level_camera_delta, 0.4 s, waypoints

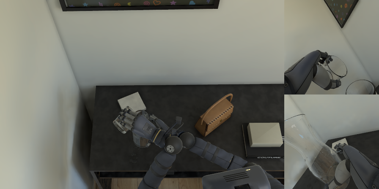R -40 1537 666, -90 42 -12, -13 0 99, 96, tips 15 -30 113, 21 122 114, 4 120 116, -12 119 114, -29 119 90. L -95 1311 628, -67 55 50, 52 83 -21, 68, tips 18 -6 124, 21 -90 125, 4 -89 125, -13 -87 122, -28 -83 109. Camera 1625, -3 87 49, 100 3 0

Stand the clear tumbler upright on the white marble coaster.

R557479497500500499500t500500500i500501499m500504498r500505497l500501500 L477502548523525469485t500458491i500524498m501514498r500504500
